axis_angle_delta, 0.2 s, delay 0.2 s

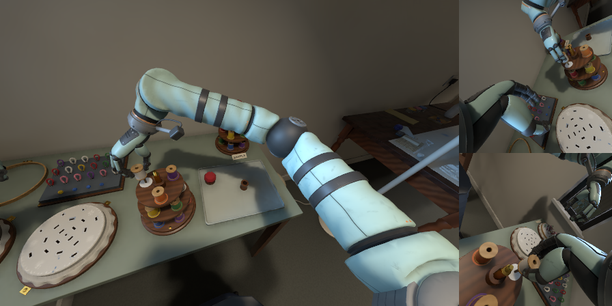R 507 83 198, 0 0 -100, -26 97 0, 20, tips 13 23 104, 20 56 105, 6 56 105. L 466 295 272, 0 -1 -100, -82 57 0, 39, tips 12 -13 104, 20 -65 105, 5 -65 105. Base. Head -20 31. Camera 211 -29 520, 64 -29 -71, -33 -94 9

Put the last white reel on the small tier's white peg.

right position: 0.1 -0.3 -0.9; gripper: 0.5; thumb: 0.2 1.6 -0.5; index: -0.1 -0.9 -0.2; middle: 0.0 -0.8 -0.3
left position: 0.0 0.0 0.0; gripper: 3.9; thumb: 0.0 0.0 0.0; index: 0.0 -0.1 0.0; middle: 0.0 0.0 0.0
base: 0.0 0.0 0.0
